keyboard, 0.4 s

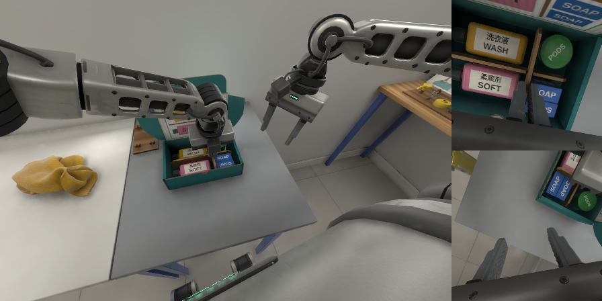R 130 293 302, -19 98 -8, -79 -10 61, 61. L -42 400 322, -4 98 18, 97 0 24, 5. Base. Head -23 50. Camera 1274, 0 77 64, 100 0 0

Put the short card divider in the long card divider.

L> a9 f1 w29 x5
